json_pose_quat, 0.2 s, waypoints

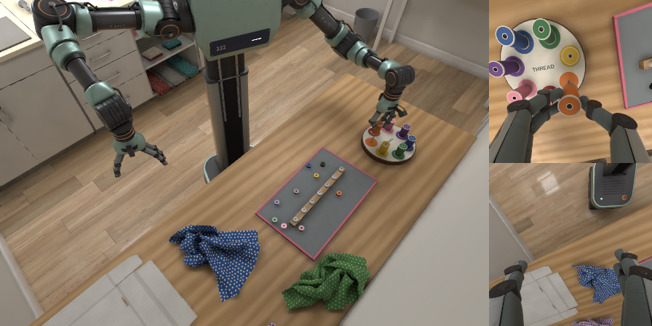R 415 -455 272, 0 0 -100, 0 100 0, 126, tips 0 -75 146, 12 74 147, -12 74 147. L 456 459 135, 0 0 -100, 10 -99 0, 21, tips 0 20 145, 12 -18 146, -12 -19 147. Base. Camera 1097 -335 1056, -57 19 -80, 36 93 -3
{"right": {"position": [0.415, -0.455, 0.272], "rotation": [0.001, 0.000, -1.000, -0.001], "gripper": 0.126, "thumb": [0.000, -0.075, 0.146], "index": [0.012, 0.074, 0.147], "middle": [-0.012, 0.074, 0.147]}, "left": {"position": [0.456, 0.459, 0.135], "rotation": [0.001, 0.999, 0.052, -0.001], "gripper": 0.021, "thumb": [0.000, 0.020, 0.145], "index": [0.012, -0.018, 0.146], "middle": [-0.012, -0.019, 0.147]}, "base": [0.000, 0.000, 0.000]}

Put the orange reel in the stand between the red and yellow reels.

{"right": {"position": [0.415, -0.456, 0.271]}, "left": {"position": [0.456, 0.460, 0.132], "gripper": 0.007, "thumb": [0.000, 0.007, 0.141], "index": [0.012, -0.008, 0.143], "middle": [-0.012, -0.009, 0.143]}}
